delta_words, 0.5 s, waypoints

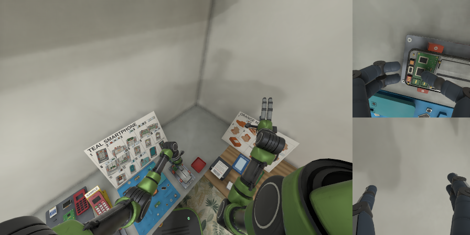R 469 433 458, 34 -20 92, -33 -94 -8, 126, tips 0 -75 146, 12 74 147, -12 74 147. L -11 924 355, -10 99 10, 72 14 -68, 33, tips 0 25 127, 12 -26 131, -12 -25 131. Base. Camera 1707, 0 73 68, 100 0 0

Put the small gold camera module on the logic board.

R away 2 tipaway 0t500500500i500500500m500500500 L left 15 up 22 near 61 tipnear 2 ccw 3 tipright 2 close 14t500495501i500510499m500509499 B500500500
